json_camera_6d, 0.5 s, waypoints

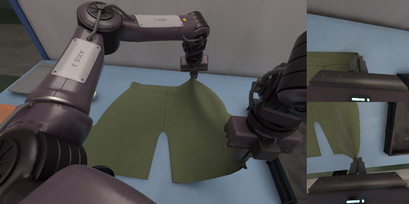R 210 129 362, 5 70 71, 99 7 -14, 4. L 195 -125 725, 24 40 89, 97 0 -26, 7. Base. Head 40 46. Camera 532, 0 -69 -72
{"right": {"position": [0.210, 0.129, 0.362], "rotation": [0.148, -0.710, 0.688, 0.987, 0.069, -0.142], "gripper": 0.004}, "left": {"position": [0.195, -0.125, 0.725], "rotation": [0.107, -0.917, 0.385, 0.965, 0.003, -0.262], "gripper": 0.007}, "base": [0.000, 0.000, 0.000], "head": [0.698, 0.800]}

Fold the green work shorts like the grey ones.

{"right": {"position": [0.197, 0.117, 0.354], "rotation": [0.149, -0.705, 0.693, 0.987, 0.065, -0.146], "gripper": 0.006}, "left": {"position": [0.190, -0.131, 0.722], "rotation": [0.106, -0.919, 0.381, 0.960, -0.006, -0.281], "gripper": 0.007}, "base": [0.000, 0.000, 0.000], "head": [0.699, 0.800]}
